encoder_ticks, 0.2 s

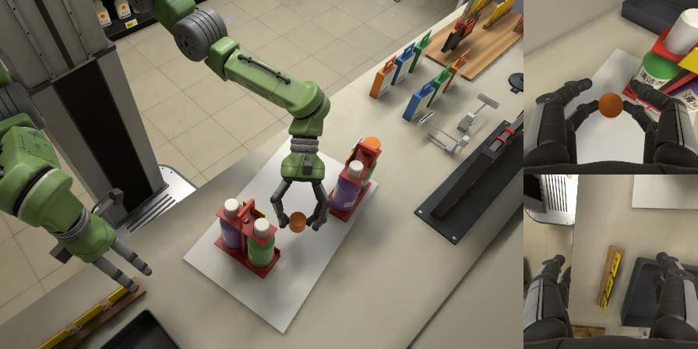R joints 12 -26 74 68 124 149 101, 452 -255 137, 5 7 -100, 99 13 6, 126, tips 18 -74 147, 18 74 147, -18 74 147, -18 -74 147. L joints 2 1 54 36 65 -77 47, 665 62 103, 46 -61 -64, -80 -60 0, 53, tips 18 34 146, 18 -35 146, -18 -23 146, -18 24 146. Torso joints 792. Base. Camera 831 -274 806, -36 44 -82, 76 65 2
2183,1750,2884,2823,3454,3747,3198,126,18,-74,147,18,74,147,-18,74,147,-18,-74,147,2072,2059,2665,2461,2792,1175,2582,53,18,34,146,18,-35,146,-18,-23,146,-18,24,146,792,0,0,2048

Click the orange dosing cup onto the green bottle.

2183,1752,2883,2822,3454,3746,3199,126,18,-74,147,18,74,147,-18,74,147,-18,-74,147,2054,1974,2758,2519,2708,1213,2716,53,18,34,146,18,-35,147,-18,-1,137,-18,1,137,792,0,0,2048
